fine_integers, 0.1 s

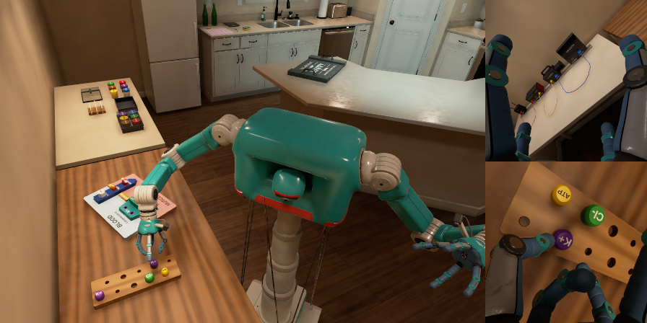R 393 -390 946, 36 28 -89, 61 -79 0, 36, tips 0 -25 124, 94 0 110, 0 25 124, 17 0 79. L 289 462 1253, 75 -65 -14, -66 -75 -3, 126, tips 0 73 123, 73 0 123, 0 -73 123, -73 0 123. Base. Camera 962 237 1904, -74 -35 -57, -45 89 3
39296,-38953,94552,-27555,-9403,-6661,3634,0,-2507,12361,9426,0,10981,0,2467,12362,1726,0,7927,28929,46180,125302,19473,-7588,17090,12610,0,7272,12312,7280,0,12308,0,-7281,12308,-7280,0,12308,0,0,0

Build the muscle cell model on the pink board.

39947,-38512,93039,-27556,-9404,-6657,3645,0,-2505,12366,9431,0,10975,0,2456,12367,1721,0,8015,28930,46180,125297,19481,-7584,17078,12610,0,7274,12311,7282,0,12307,0,-7282,12307,-7282,0,12307,10,-1,0
